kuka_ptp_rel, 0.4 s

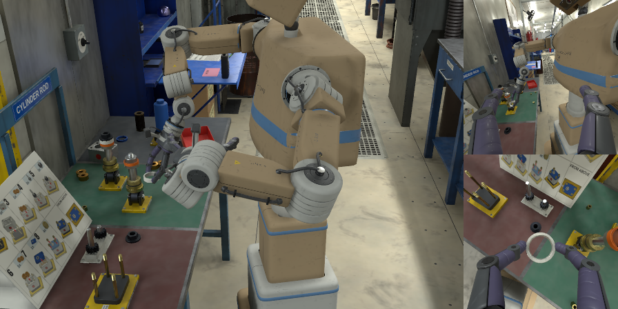R joints 88 19 -112 112 -59 -40 -110, 423 -114 202, 49 15 -86, 29 -96 0, 45, tips 0 -31 146, 0 30 146. L joints 41 73 -28 103 -66 73 126, 281 259 484, -22 -97 -7, -97 23 -6, 126, tips 0 75 146, 0 -74 147. Torso joints 670. Base. Camera 349 1364 1013, -11 -88 -46, -99 14 -3

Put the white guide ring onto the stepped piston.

R: PTP_REL {A1 5.79, A2 12.38, A3 -1.34, A4 6.36, A5 -3.73, A6 2.18, A7 6.45}
R: GRIP(30.2)
L: PTP_REL {A1 0.08, A2 0.05, A3 -0.72, A4 -0.24, A5 -0.13, A6 0.03, A7 -0.81}
SET_torso({t1 2.8})
